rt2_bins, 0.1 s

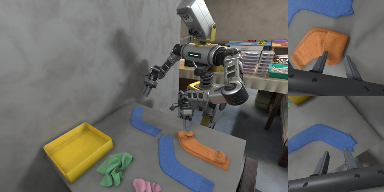R 423 -176 145, 57 5 -82, 9 -100 0, 36. L 350 214 44, 20 37 -91, -44 -79 -42, 44. Base. Camera 850 722 637, -37 -81 -45, -89 46 -8

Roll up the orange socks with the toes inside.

0 128 128 128 128 128 128 171 128 129 124 128 128 127 153 128 128 128
